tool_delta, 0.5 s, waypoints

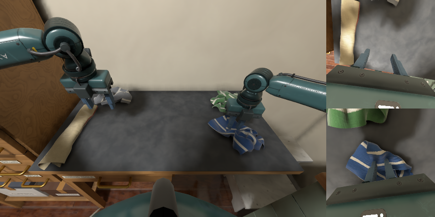R 288 412 351, 1 100 -1, 98 -1 -18, 22. L -201 279 328, -1 99 17, 100 1 0, 60. Base. Head 0 42. Camera 1288, 0 67 74, 100 0 0

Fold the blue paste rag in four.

R500500500500500500494 L500500500
